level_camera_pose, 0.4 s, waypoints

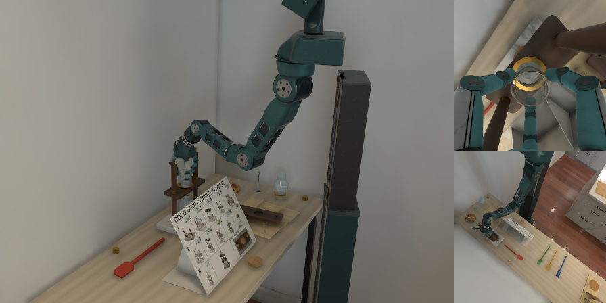R -153 861 2007, 1 99 15, 96 3 -29, 50, tips 0 -32 153, 29 17 152, -29 17 152. Base. Camera 1094, 1 35 94, 100 -3 0
R462715752501599515596503471050t500500500i500500500m500500500 B500500500

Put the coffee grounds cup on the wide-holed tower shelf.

R462716752501599515596503471068t500489500i509505500m491505500
